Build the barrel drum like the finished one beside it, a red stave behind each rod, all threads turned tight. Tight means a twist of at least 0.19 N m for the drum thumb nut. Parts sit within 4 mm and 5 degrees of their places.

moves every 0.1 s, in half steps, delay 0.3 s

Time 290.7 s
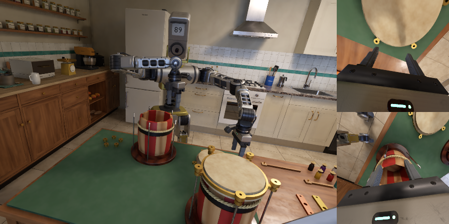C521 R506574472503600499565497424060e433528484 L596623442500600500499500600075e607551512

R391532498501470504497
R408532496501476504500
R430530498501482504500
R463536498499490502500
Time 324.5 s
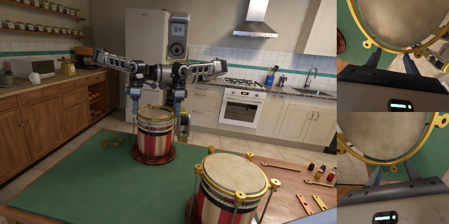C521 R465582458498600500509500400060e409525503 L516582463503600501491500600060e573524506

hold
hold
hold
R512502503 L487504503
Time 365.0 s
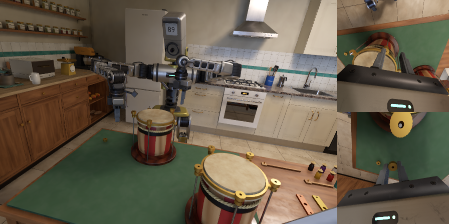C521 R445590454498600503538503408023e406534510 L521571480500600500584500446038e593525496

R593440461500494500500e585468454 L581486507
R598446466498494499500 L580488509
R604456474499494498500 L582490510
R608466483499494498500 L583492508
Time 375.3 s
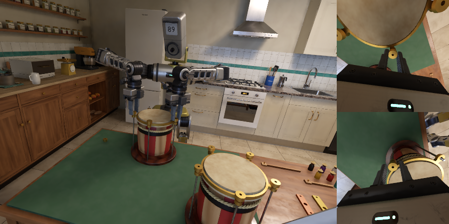C521 R463583458501600500541500591034e412523509 L514583446500600500594500533023e572531491

R500500500500378500500 L500502500500614500511
R500500500500378500500 L500502500500574500500
R500502500500378500500e496510499 L500502500500520500500
R500500500500378500500 L500500500500454500500
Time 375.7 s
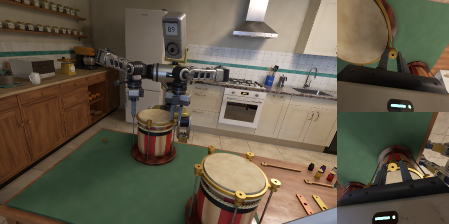C521 R463583458500600500465500594034e411525508 L515583447500600500586500449033e572533490

R500500500500378500500 L500500500500404500500e499490502
R500500500500378500500 L500500500500382500500
R500500500500378500500e498508499 L500498500500378500500
R500500500500378500500 L500500500500378500500
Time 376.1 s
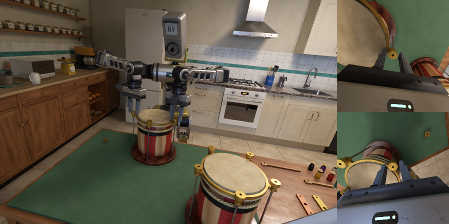C521 R463583458500600500405500532034e411528508 L515583447500600500595500470034e572533490

R500500500500378500500 L500500500500378500500e498490501
R500500500500378500500 L500500500500378500500
R500500500500378500500e498506499 L500500500500378500500e497486503
R500500500500378500500 L500500500500378500500
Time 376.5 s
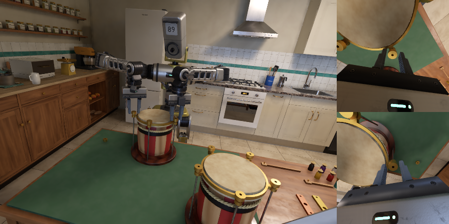C521 R463583458500600500416500446034e410530507 L515583447500600500583500555034e572531491

R500500500500378500500 L500500500500378500500
R500500500500378500500e498506499 L500500500500378500500e497488503
R500500500498378499500 L500500500500378500500
R500500500498378499500 L500498500500378500500
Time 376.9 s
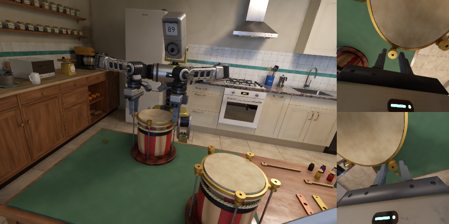C521 R463583458500600500489500401034e410532507 L515583447500600500509500600034e572529491

R500502500500378500500e500506500 L500500500499378502500e499488502
R500502500500378500500 L500500500499378502500
R500500500500378500500 L500500500502378501500e495486505
R500500500499378502500 L500500500502378501500
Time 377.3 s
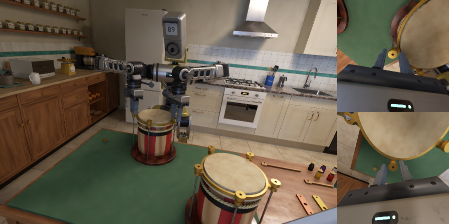C521 R463583458500600500571500429034e410534507 L514583447500600499428500569034e571527492

R501500498498378499500e500500500 L500500500500378500500
R500500500500378500500 L500502500500378500500e495484505
R500498500500386500466 L500500500500378500500
R500500500500426500500 L500498500500378500500
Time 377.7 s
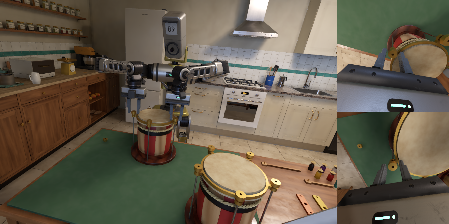C521 R463583458500600500599500511034e410535507 L515583447500600500401500487034e570524492

R500502500500480500500 L500500500500378500500e494484507
R500502500500546500500 L500500500500378500500
R500502500500596500500 L500500500500378500500e492482508
R500502500500618500500 L500500500500378500500
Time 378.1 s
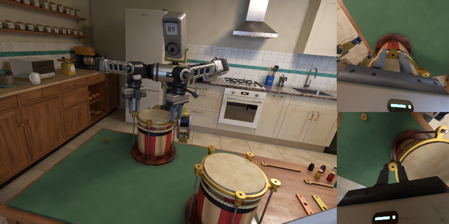C521 R463583458500600500580500560022e410535506 L515583447500600500448500415034e569521493

R500502500500622500500e499494502 L498500499500386500466
R500502500500622500500 L498500499500428500500
R500502500500622500500e499490504 L500500500500480500500
R500502500500622500500 L500500500500544500500e504504499
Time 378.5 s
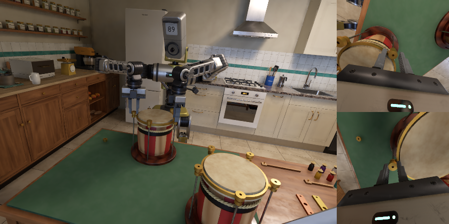C521 R463583458500600500599500486022e410535507 L515583447500600500532500405034e567518495

R500502500500622500500 L500500500500594500500
R500502500500622500500 L499500502500618500500e510512494
R500502500500622500500 L499500502500622500500
R500502500500622500500e502492501 L499500502500624500500
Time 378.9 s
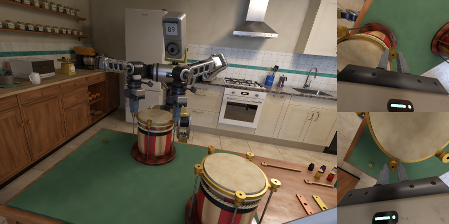C521 R463583458500600500552500414022e410533507 L515583446500600500510500401023e568518494

R500502500500622500500 L499500502502624501500
R500502500500622500500e501488502 L499500502502622501500e505512495
R500502500500622500500 L499500502500622500500
R500502500500624500500 L499500502500622500500
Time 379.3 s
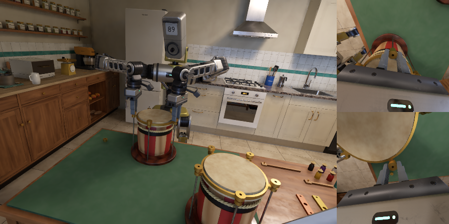C521 R463583458500600500466500406022e410531507 L515583446500600500428500430023e570522493

R500502500500624500500e501490502 L499500502500622500500e503514495
R500502500500622500500 L499500502501622498500
R500502500500614500500 L501500502501614498500
R500502500500572500500 L501500502501572498500
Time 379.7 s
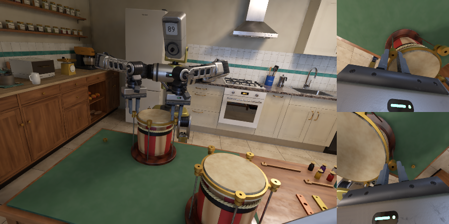C521 R463583458500600500405500468022e411529508 L514583446500600499401500512023e571525492

R500502500500528500500 L501500502500528500500
Le499492502
hold
hold
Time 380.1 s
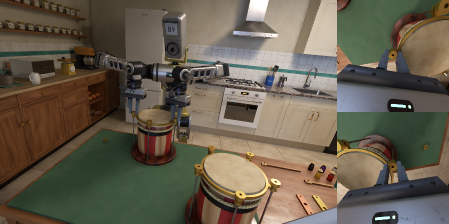C521 R463583458500600500403500522022e411529508 L514583446500600499421500562023e571527491

R500502500500548500500e501490502 L501500502501548498500
R500502500500598500500 L501500502501598498500
R500502500500620500500 L501500502501620498500
R500502500500622500500e501488502 L502500501501622498500e501510498
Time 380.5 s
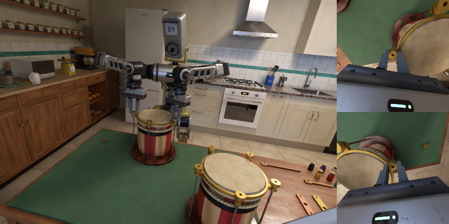C521 R463583458500600500406500535022e411528508 L514583446499600499430500572023e571526492

R500502500500622500500 L502500501501622498500
R500502500500622500500 L502500501501622498500
R500502500500622500500e503486503 L502500501500622500500e501510496
R500502500500614500511 L502500501500622500500
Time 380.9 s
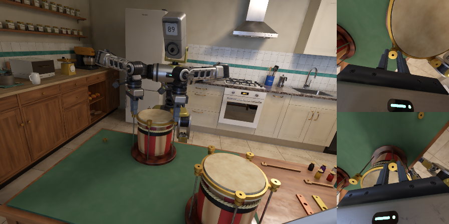C521 R463583458500600500468500595022e411525508 L514583446500600500511500599023e572529491

R500502500500572500500 L502500501500622500500e499504498
R500500500500520500500 L502500501500622500500
R500498500500456500500 L502500501500622500500
R500498500500408500500e498506499 L500500500500622500500e501506498
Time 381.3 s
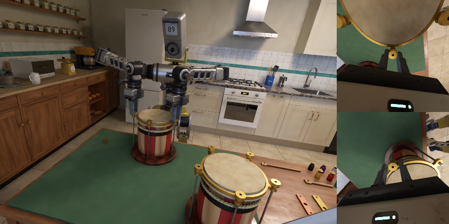C521 R463584458500600500541500591033e412523509 L514583446500600500584500554023e572531490

R500500500500386500500 L500500500500622500500
R502500501500382500500 L500500500498614499511
R500502500500380500500e496512499 L500500500498574499500
R500500500500380500500 L500500500500520500500
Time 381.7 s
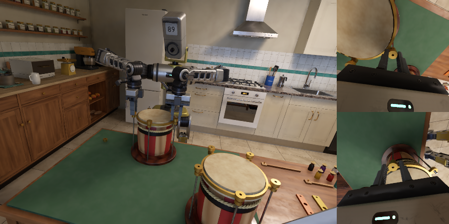C521 R463583458500600500489500599033e411525508 L514583446500600500595500468023e572533490

R500498500500382500500 L500500500500456500500e499492502
R500500500500382500500 L500500500500408500500
R500500500500382500500e498508499 L500500500500386500500
R500500500500382500500 L499502502500382500500e499490502
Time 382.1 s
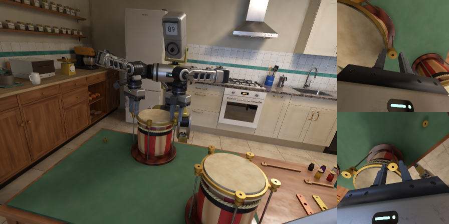C521 R463583458500600500417500555033e411527508 L515584446500600500587500451034e572533490

R500500500500380500500 L500500500500380500500
R500500500500380500500 L500498500500380500500
R500502500500382500500e498508499 L500500500500382500500e499488504
R500500500500382500500 L500500500500382500500
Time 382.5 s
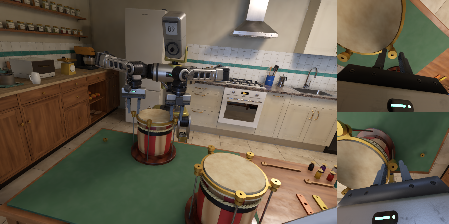C521 R463583458500600500404500472033e411529507 L515583447500600500594500533034e572531490

R500498500500382500500 L500500500500382500500
R500500500500382500500e498506499 L500500500499380502500e501490502
R500502500500380500500 L500500500500380500500
R500500500498380499500 L500498500500382500500
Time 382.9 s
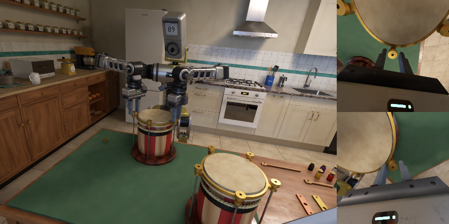C521 R463583458500600500459500409033e410532507 L515583447500600500536500593034e572530491

R500500500498382499500e498506499 L500500500500382500500e497490503
R500500500500382500500 L500500500500382500500
R502500501500380500500 L500500500500382500500e495488503
R500500500500380500500 L500500500500380500500
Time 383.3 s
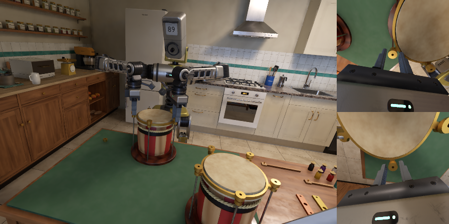C521 R463584458500600500543500410033e410533507 L515584447500600500452500588034e571528491

R498500499499382502500e500504500 L500500500499380502500e499484504
R500500500500382500500 L500500500499382502500
R502500501500380500500 L500500500500382500500
R500500500500388500466e500504500 L498500499502382501500e493488504
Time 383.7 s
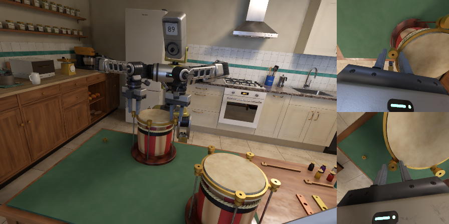C521 R463583458500600500597500475033e410535507 L515584447500600500402500519034e571525492

R500500500500430500500 L500500500500380500500
R500500500500482500500 L500498500500380500500e494482507
R500500500500544500500 L499500502500382500500
R500500500500592500500 L500500500500382500500
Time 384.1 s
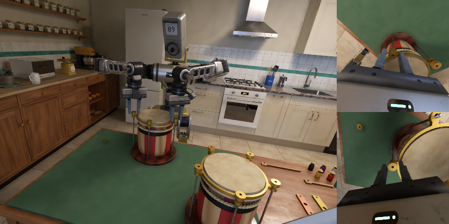C521 R463584458500600500589500546023e410535506 L515583446500600500422500438034e570522493

R500500500500614500500e499492502 L502502501500382500500e494484507
R500500500500618500500 L500500500500390500467
R500500500500620500500 L500498500500430500500
R500500500500620500500e499490504 L500500500500480500500
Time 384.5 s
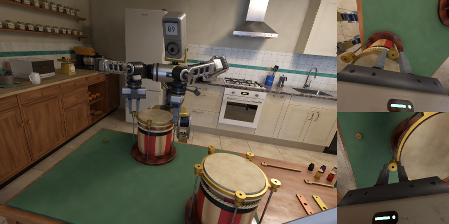C521 R463584458500600500600500495023e410535506 L515584447500600500497500400034e568519494

R500500500500620500500 L500500500500544500500
R500500500500618500500 L500500500500592500500e505510495
R500500500500618500500 L500500500500614500500
R500500500500620500500 L499500502500618500500
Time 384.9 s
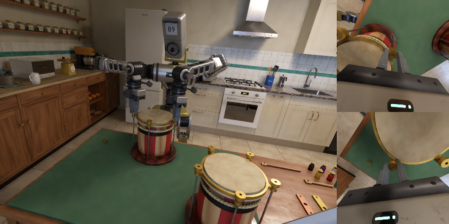C521 R463584458500600500560500420023e410533507 L515584446500600500515500401023e568519494

R500500500500620500500e501490502 L499500502500620500500e507514496
R500500500500618500500 L499500502500620500500
R500500500500618500500 L499500502500618500500e505512495
R500500500500620500500 L499500502502618501500
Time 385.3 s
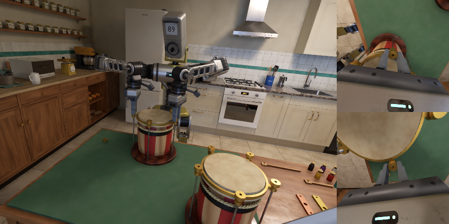C521 R463584458500600500478500403023e410532507 L515584446500600500435500424023e569522493

R499500502500620500500e501488502 L499500502502620501500e503512497
R499500502500618500500 L499500502500620500500
R499500502500618500500 L499500502500618500500
R499500502500618500500e502490501 L501500502500618500500e502512494
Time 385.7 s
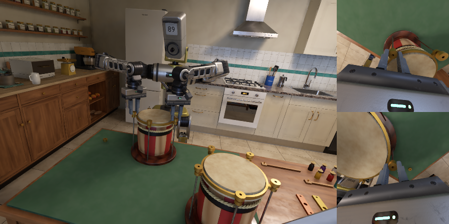C521 R463584458500600500417500445022e410531507 L515584446500600500401500489023e570524492

R499500502501620498500 L501500502500620500500
R500500500501620498500e503488503 L501500502501620498500e499508496
R502500501500620500500 L502500501501618498500
R502500501500618500500 L502500501500618500500
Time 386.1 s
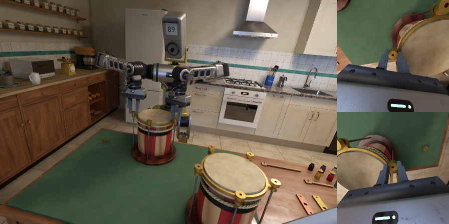C521 R463584458500600500408500538022e411528508 L514584446499600500436500577023e572527491

R502500501500618500500e501488502 L502500501500618500500e502508499
R502500501500618500500 L502500501500620500500
R502500501500620500500 L502500501500620500500
R502500501500612500513e503486503 L502500501500618500500e501506498
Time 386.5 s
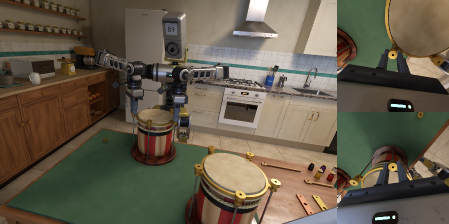C521 R463584458500600500470500595022e411526508 L514584446500600500517500599023e572530491

R502500501500570500500 L500500500500618500500
R500500500500526500500 L500500500498618499500
L502500501498620499500e502504499
L502500501500620500500
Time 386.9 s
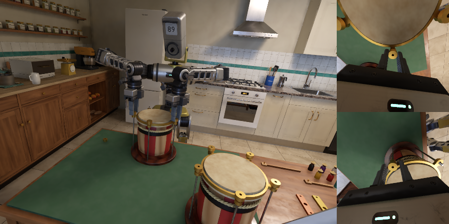C521 R463584458500600500541500591035e412523509 L514584446500600500586500551023e572531490

L500500500500618500500
L500500500500610500513e500504500
L500500500500572500500
L500500500
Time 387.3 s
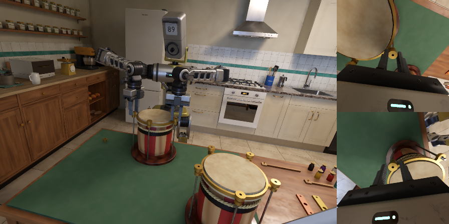C521 R463584458500600500543500590035e412523509 L515584446500600500594500467023e572533490

hold
R500498500500498500500 L500498500500498500500
R500486500500486500500 L500488500500486500500
R500474500500474500500 L500476500500472500500
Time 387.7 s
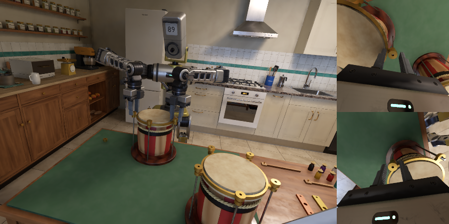C521 R463584458500600500543500591035e412523509 L515584447500600500579500439036e572533490

R500470500500466500500 L500470500500466500500
R500470500500464500500 L499468502500464500500
R500470500500466500500 L500468500500464500500
R500472500500468500500 L500472500500468500500
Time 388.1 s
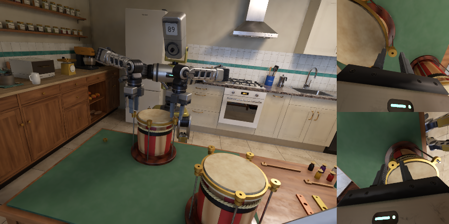C521 R463579458500600500527500596035e412523509 L515580446500600500588500453036e572531490

R500482500500480500500 L500484500500480500500
L500494500
hold
hold
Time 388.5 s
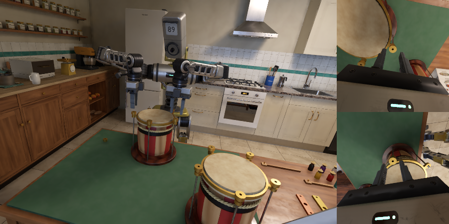C521 R463574458500600500506500600035e412522509 L515574447500600500596500473036e571529491

B500500496
B500500485
B500500469
R498500501 L496500501 B500500454
B500500442
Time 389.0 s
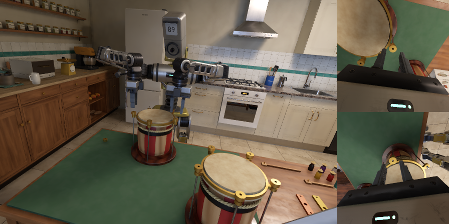C521 R462574458500600500507500600035e411521511 L514574447500600500596500473036e570529490

R498500501 B500500433
B500500429
L498500499 B500500430
B500500436
